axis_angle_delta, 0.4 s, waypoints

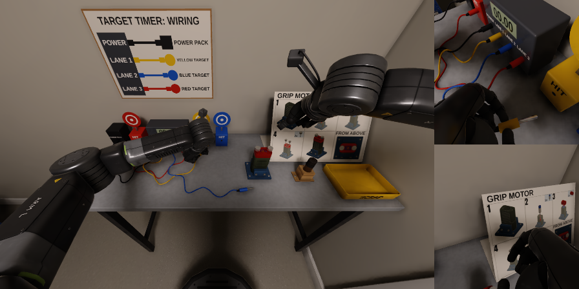R 488 -206 252, 33 33 -88, 71 -70 0, 15, tips 17 26 106, 17 68 108, 7 43 74, -10 41 66, -21 39 59. L 559 70 39, 33 -38 -86, -19 -92 33, 2, tips 17 -34 106, 19 -57 108, 7 -45 64, -10 -43 57, -22 -42 51. Base. Head 0 38. Camera 115 -1 503, 74 0 -67, 0 -100 0

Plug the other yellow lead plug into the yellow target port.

right position: 0.0 0.0 0.0; gripper: 1.5; thumb: 0.0 0.0 0.0; index: 0.0 0.0 0.0; middle: 0.0 0.0 0.0; ring: 0.0 0.0 0.0; little: 0.0 0.0 0.0
left position: 2.6 0.0 -0.6; rotation: 0.04 0.10 0.99 14.0; gripper: 0.0; thumb: 0.0 -0.3 -0.2; index: 0.0 0.4 -0.2; middle: 0.0 0.0 0.0; ring: 0.0 0.0 0.0; little: 0.0 0.0 0.0
base: 0.0 0.0 0.0
head: 0.1 0.0
